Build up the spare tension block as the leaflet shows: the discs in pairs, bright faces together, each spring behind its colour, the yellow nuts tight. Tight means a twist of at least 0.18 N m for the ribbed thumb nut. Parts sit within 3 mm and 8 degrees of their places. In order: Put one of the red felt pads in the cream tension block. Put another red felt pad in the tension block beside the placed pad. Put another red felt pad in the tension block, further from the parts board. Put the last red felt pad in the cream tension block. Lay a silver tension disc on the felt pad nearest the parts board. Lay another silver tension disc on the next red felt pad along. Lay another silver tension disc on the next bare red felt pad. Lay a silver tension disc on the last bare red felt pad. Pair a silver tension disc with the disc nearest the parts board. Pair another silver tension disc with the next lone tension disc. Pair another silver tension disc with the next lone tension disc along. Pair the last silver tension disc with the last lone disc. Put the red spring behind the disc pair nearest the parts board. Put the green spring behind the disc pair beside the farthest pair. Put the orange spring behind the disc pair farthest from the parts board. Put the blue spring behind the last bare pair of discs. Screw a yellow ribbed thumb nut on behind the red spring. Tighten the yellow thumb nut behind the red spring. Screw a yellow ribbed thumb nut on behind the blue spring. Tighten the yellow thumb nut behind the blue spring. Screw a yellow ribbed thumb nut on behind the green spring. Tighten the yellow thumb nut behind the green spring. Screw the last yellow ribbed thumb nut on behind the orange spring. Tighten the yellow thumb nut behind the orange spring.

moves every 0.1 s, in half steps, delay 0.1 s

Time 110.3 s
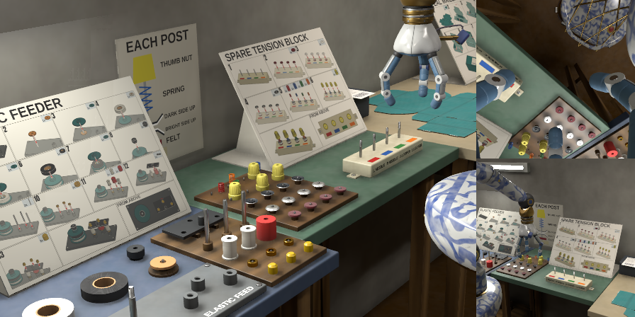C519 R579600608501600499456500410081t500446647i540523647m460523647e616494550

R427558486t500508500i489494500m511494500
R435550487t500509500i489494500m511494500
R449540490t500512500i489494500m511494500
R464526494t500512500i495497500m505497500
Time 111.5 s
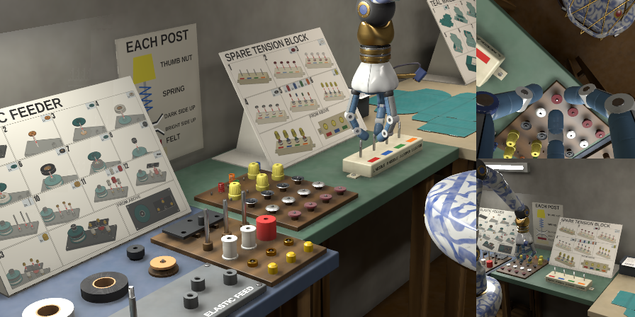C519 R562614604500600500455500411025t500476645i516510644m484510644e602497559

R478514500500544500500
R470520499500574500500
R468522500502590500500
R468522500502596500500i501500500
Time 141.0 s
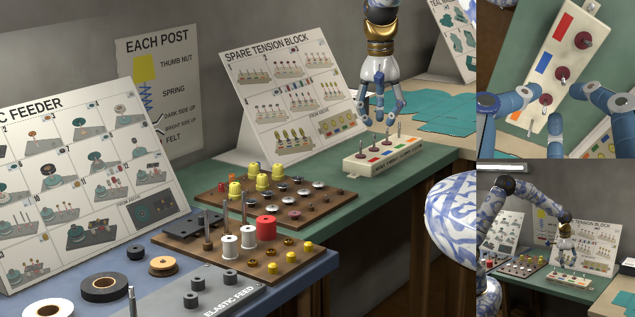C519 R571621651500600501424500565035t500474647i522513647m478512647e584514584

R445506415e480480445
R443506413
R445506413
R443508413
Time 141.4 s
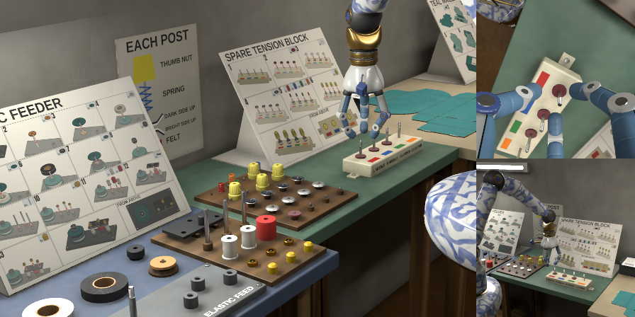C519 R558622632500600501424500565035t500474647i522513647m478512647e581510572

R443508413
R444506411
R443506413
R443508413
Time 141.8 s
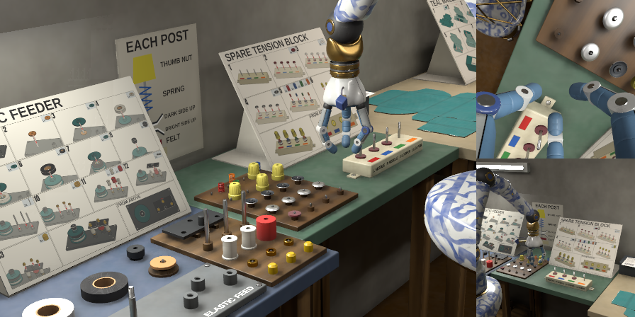C519 R546624613500600500424500565035t500474647i522513647m478512647e579507562

R441508413
R444506411
R444506411
R443506413
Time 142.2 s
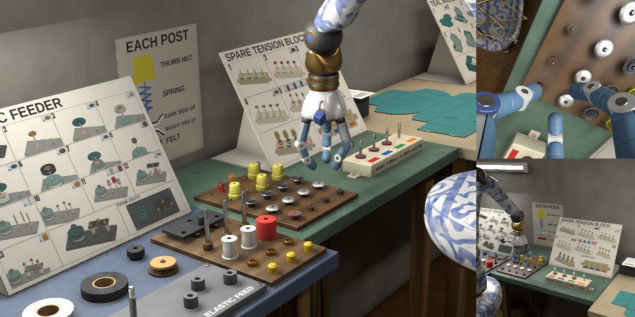C519 R533626594500600500424500565035t500474647i522513647m478512647e576507553

R447506420e481506458
R452508428
R459512435
R466516448
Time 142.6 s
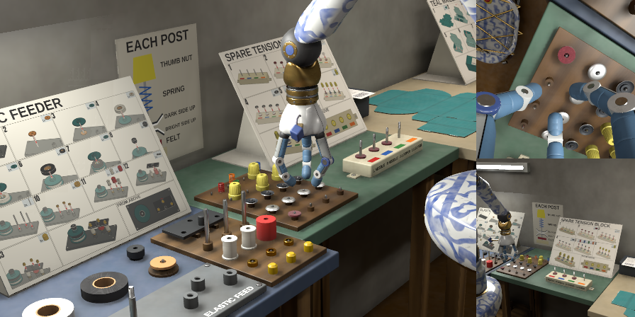C519 R523628577500600500424500565035t500474647i522513647m478512647e572509545

R478524465
R488530483
R497526494
R500516498
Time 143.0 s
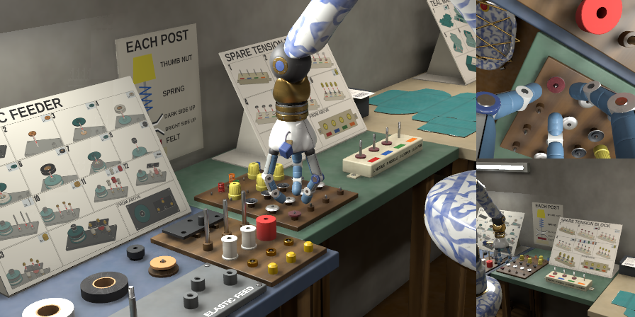C519 R519633572500600500424500565035t500474647i522513647m478512647e568512543

R500508500
hold
hold
hold
R502504500
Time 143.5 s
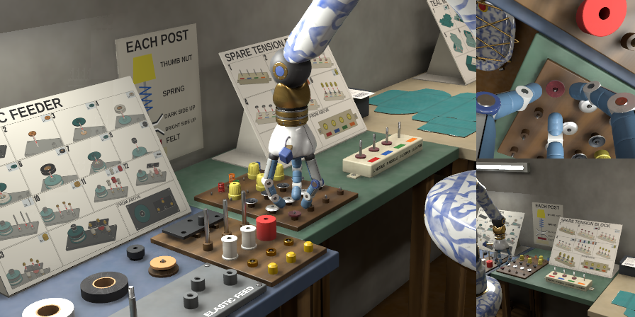C519 R519634572500600500424500565035t500474647i522513647m478512647e567512543

R502510500
R502518500
R500522500
R500522500
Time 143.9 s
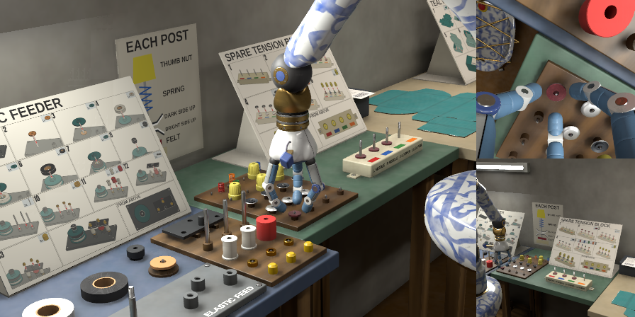C519 R520638572500600500424500565035t500474647i522513647m478512647e565514544

R500520500
R500514500
R500508500
hold
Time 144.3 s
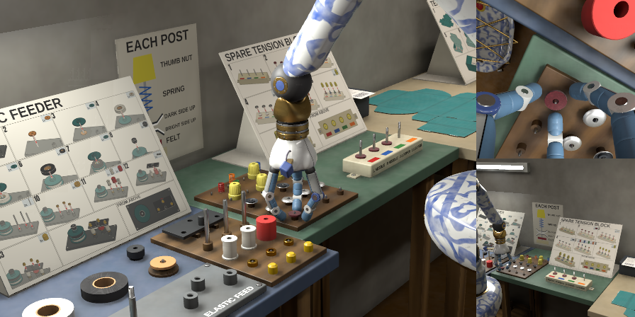C519 R520641572500600500424500565035t500474647i522513647m478512647e563516545

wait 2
Rt500506500i495497500m505497500
hold
Rt500506500i495497500m506497500
Rt500506499i494497499m506497499
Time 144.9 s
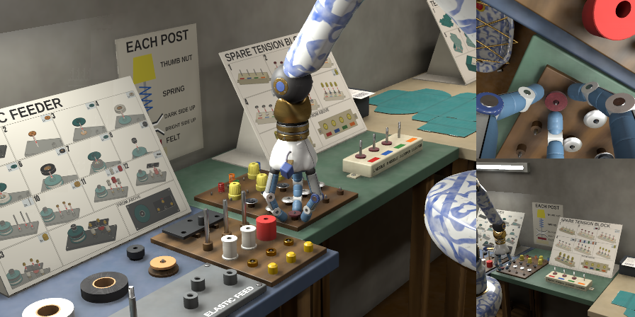C519 R520641572500600499424500565026t500479647i519511647m481510647e563516545

Rt500506500i494497500m506497500
Rt500503500i497498500m503499500
Rt500503498i495497497m505498497
Rt500504497i493496496m507497496
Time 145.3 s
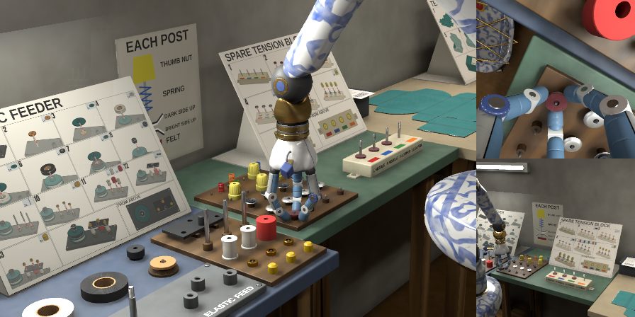C519 R520641572500600499424500565021t500482648i516510648m484509648e563516545

R500498500
R500490500i494496497m506497497
R500478500
R502466502
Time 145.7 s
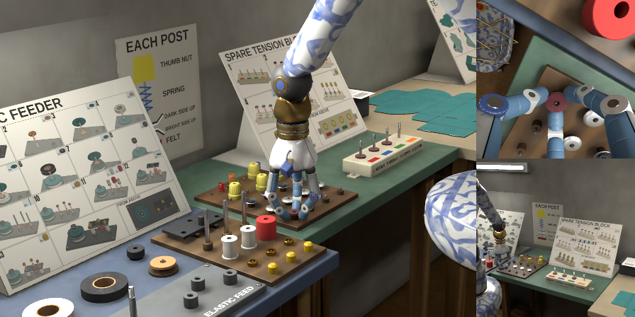C519 R520640572500600499424500565020t500482646i516509647m485508647e565514544

R505456507
R510448515
R520448534
R536458554
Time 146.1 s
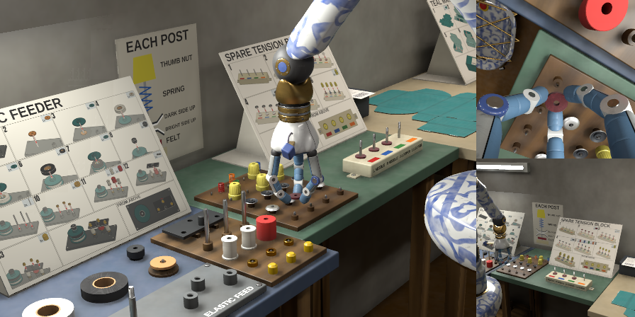C519 R521630575500600500424500565020t500482646i516509647m485508646e572509545

R548470572
R555482581
R559490585
R559490587
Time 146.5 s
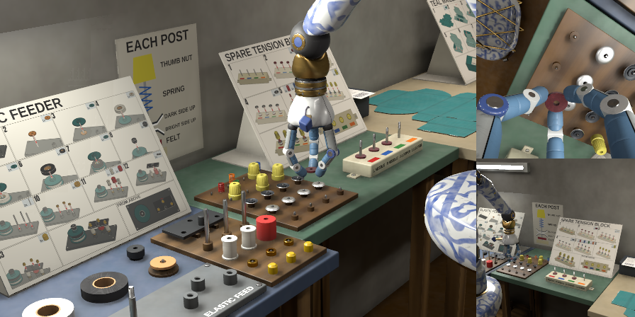C519 R532624591500600499424500565020t500482646i516509647m485508646e578506553

R560490589
R559492587e508502533
R559492587
R558490589
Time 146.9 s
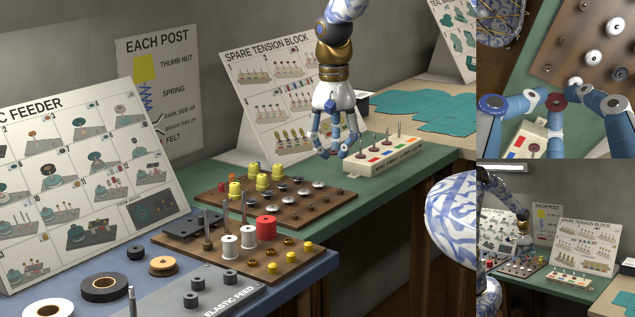C519 R545622610500600499424500565020t500482646i516509647m485508646e580506561

R558490589
R559490587
R559492587
R559492587m505498498
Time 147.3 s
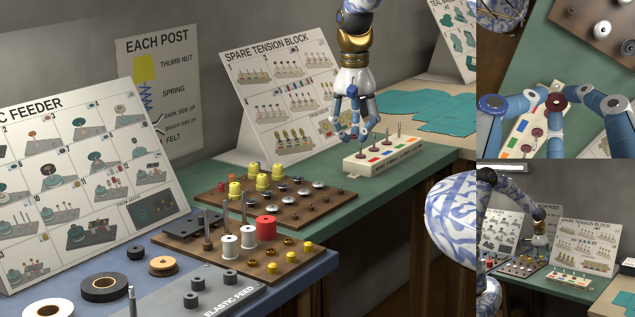C519 R558620630500600499424500565020t500482646i516509647m485508646e583508572

R559490587
R559490587
R558492589
R558492589
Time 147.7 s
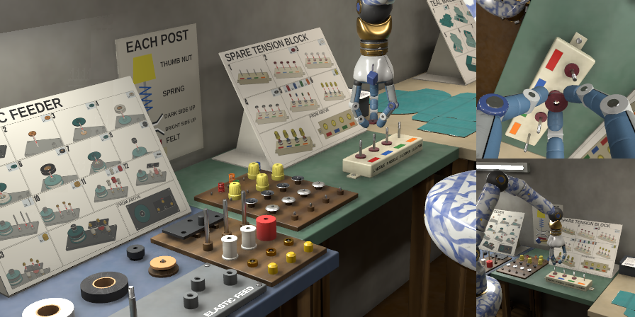C519 R571618649500600499424500565020t500482646i516509647m485508646e585513584

R559492585
R555492581e512534552
R548496572
R541502561
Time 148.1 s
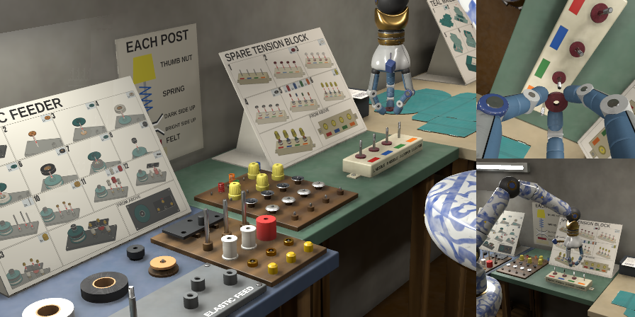C519 R584616668500600499424501565020t500482646i516509647m485508646e589521596

R531510546
R519522530
R510526515
R504522504
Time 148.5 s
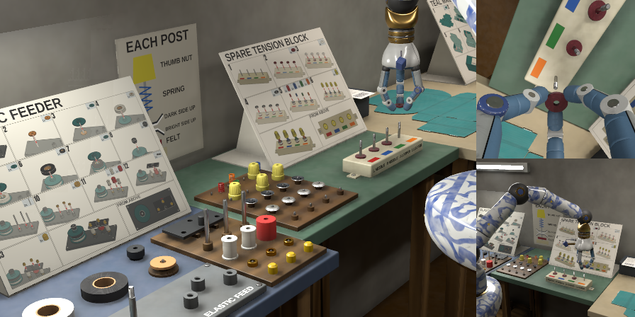C519 R589620676500600499424501565020t500482646i516509647m485508646e591526602

R500514500
hold
hold
hold
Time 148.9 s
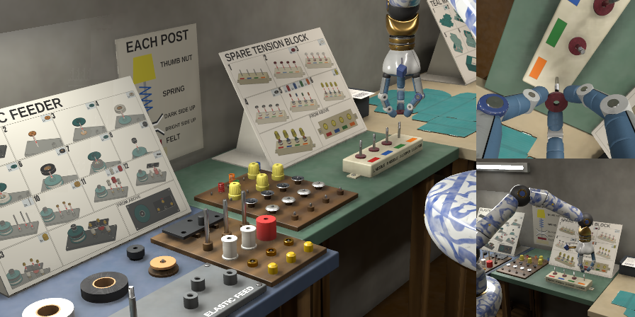C519 R590622677500600500424500565020t500482646i516509647m485508646e591527602

R500502500
R500506502
R500510502
R500512500
R500514500
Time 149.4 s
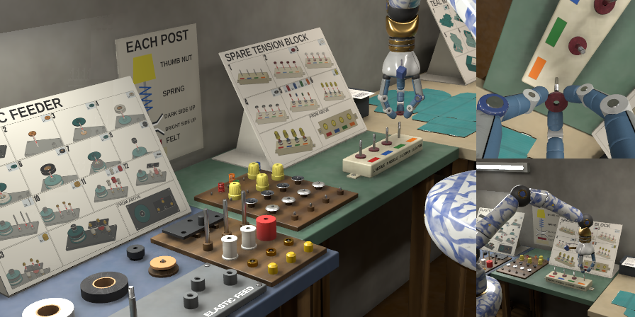C519 R589624677500600500424500565020t500482646i516509647m485508646e590528603

R500516500i493496496
R500514500
R500510498
R500510500
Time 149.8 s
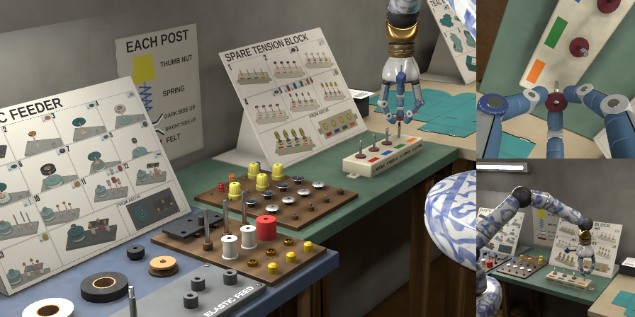C519 R589627677500600500424500565020t500482646i516509646m485508646e590529604

R500510500
R500514500
R500518498
R500520500
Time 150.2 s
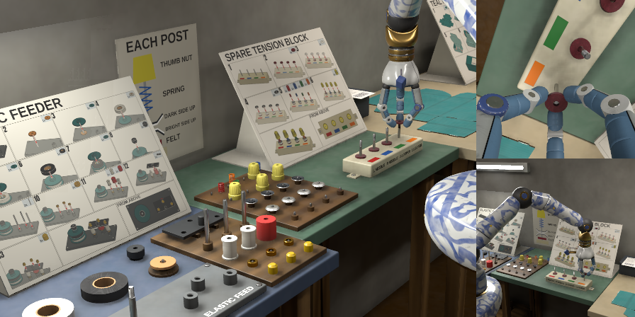C519 R589630677500600500424500565020t500482646i516509646m485508646e590530605

R500518500
R500518500
R500518500
R500514500
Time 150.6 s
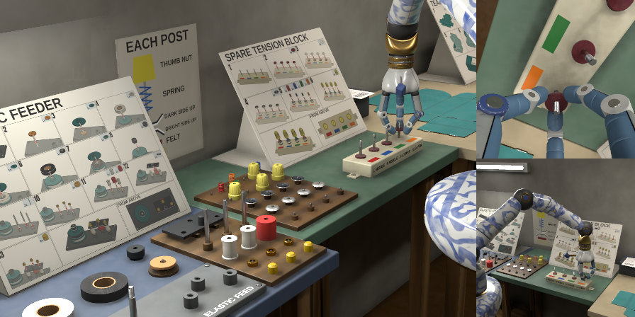C519 R589634677500600500424500565020t500482646i516509646m485508646e590532606

R500508500
hold
hold
hold
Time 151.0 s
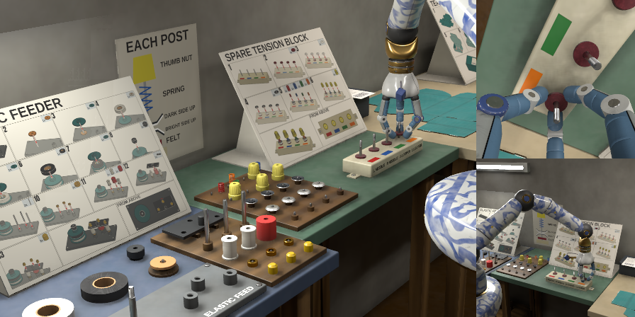C519 R589636677500600500424500565020t500482646i516509646m485508646e590533606

Rt500502499i497498499m502499499
R500498500t500501500i499500500m501500500
R500492500t500499500i501500500m499500500
R500488500t500498500i501501500m499501500
R500480500t500497500i502501500m498501500
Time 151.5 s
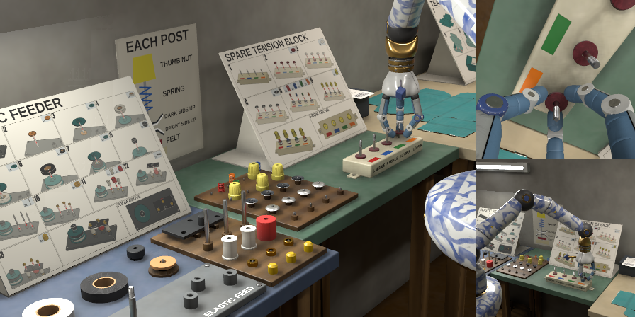C519 R589634677500600500424500565023t500481647i517510647m483509647e590532606

R500474500t500497500i503501500m497502500
R500464498t500494500i505503500m494504500
R498456498
R489454489
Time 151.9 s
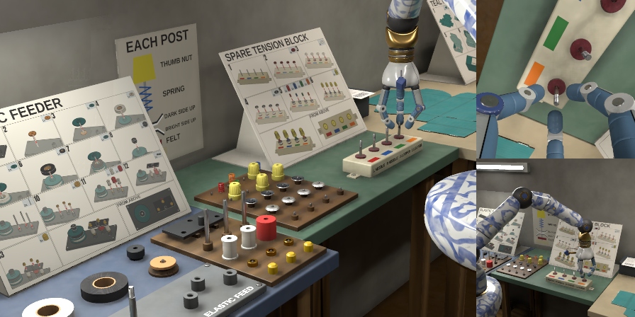C519 R589627677500600500424500565033t500475647i521512647m479512647e590528604

R479458475
R466472458
R454486443e475470455
R445500433e471472452
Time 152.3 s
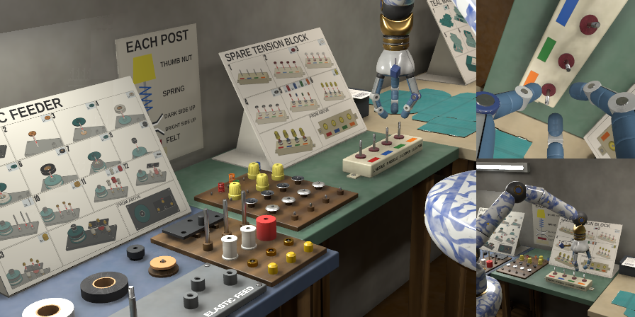C519 R582621668500600501424500565036t500474647i522513647m477513647e587521595

R440506427e473474451
R438508425
R435508420
R435508420
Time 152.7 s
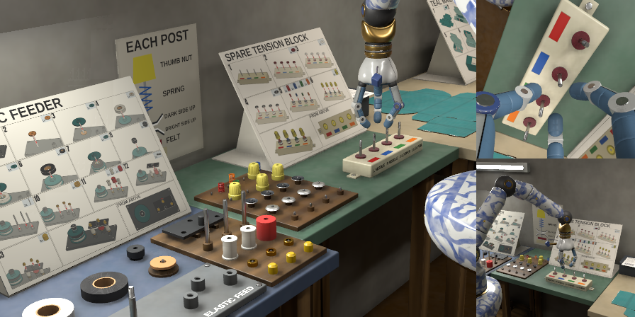C519 R569622652500600501424500565036t500474647i522513647m477513647e582516584

R435510420
R434510422
R435508420
R434508422
